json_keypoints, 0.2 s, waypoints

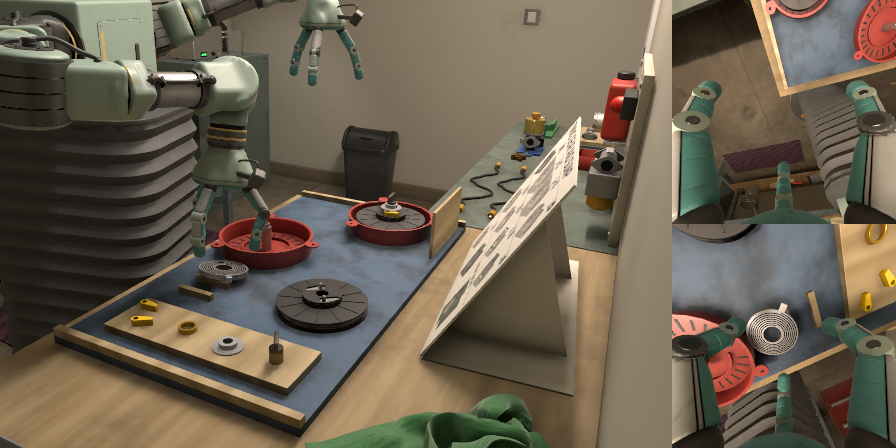R 424 -316 79, -5 -18 -98, -92 -38 12, 94, tips 0 -55 147, 47 28 147, -48 28 147. L 491 107 289, 0 0 -100, 0 -100 0, 142, tips 0 82 147, 71 -41 147, -71 -41 147. Base. Camera 767 -1119 452, -18 91 -37, 98 20 3
{"right": {"points": [430.2, -293.8, 196.6, 476.3, -294.1, 71.9, 371.6, -337.7, 85.7], "thumb": [0.0, -55.5, 146.7], "index": [47.4, 27.7, 146.9], "middle": [-47.7, 27.5, 146.9]}, "left": {"points": [490.7, 107.5, 409.4, 490.7, 26.4, 289.4, 490.4, 188.5, 289.4], "thumb": [0.0, 82.0, 146.6], "index": [71.1, -41.0, 146.5], "middle": [-71.1, -41.0, 146.5]}, "base": [0.0, 0.0, 0.000]}

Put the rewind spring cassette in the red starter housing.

{"right": {"points": [431.2, -293.2, 190.0, 477.5, -293.5, 65.4, 372.3, -337.2, 79.2], "thumb": [0.0, -55.1, 146.7], "index": [47.2, 27.7, 146.9], "middle": [-47.6, 27.5, 146.8]}, "left": {"points": [490.4, 107.8, 409.5, 490.6, 26.6, 289.6, 490.3, 188.7, 289.4]}, "base": [0.1, 0.0, 0.000]}
